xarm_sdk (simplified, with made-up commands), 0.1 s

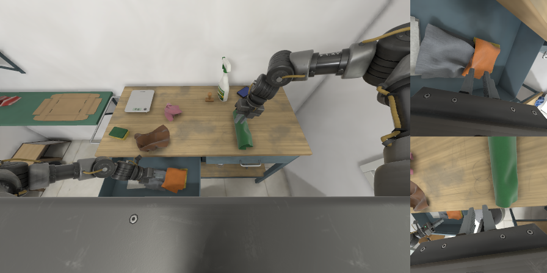R 528 -167 1041, 2 24 -97, 4 -97 -24, 18. L 321 257 799, 10 -51 -86, 0 -86 51, 20. Base. Head 0 59. Camera 118 0 1573, 52 0 -86, 0 -100 0
right.set_servo_cartesian([528.3, -167.1, 1041.4, -165.9, -1.7, 2.0])
right.set_gripper_position(138)
left.set_servo_cartesian([321.0, 256.7, 798.6, 149.1, -4.7, 2.9])
left.set_gripper_position(156)
base.move(0.0, 0.0, 0.0)
head.move(-0.1, 58.9)

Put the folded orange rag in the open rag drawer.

right.set_servo_cartesian([528.4, -167.1, 1041.4, -165.9, -1.7, 2.0])
left.set_servo_cartesian([320.2, 255.7, 800.5, 149.5, -4.6, 2.5])
